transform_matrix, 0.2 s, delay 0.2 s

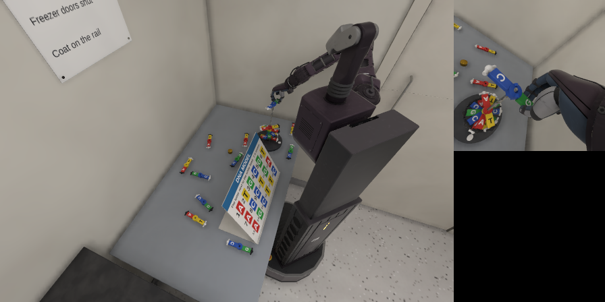R 439 -68 1054, 0 0 -100, 88 47 0, 14, tips 12 26 104, 20 53 105, 5 53 105, -9 36 47, -18 35 43. Base. Camera -347 514 1752, 62 -22 -76, -38 -92 -5
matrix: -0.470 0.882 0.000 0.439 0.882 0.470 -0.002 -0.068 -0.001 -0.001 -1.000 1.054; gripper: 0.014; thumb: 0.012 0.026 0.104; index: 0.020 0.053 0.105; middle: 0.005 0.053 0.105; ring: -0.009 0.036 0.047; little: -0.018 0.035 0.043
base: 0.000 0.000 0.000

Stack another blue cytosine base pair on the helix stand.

matrix: -0.450 0.892 0.054 0.438 0.886 0.453 -0.096 -0.065 -0.110 0.004 -0.994 1.056; gripper: 0.000; thumb: 0.014 0.046 0.097; index: 0.019 0.044 0.102; middle: 0.005 0.042 0.101; little: -0.018 0.035 0.042
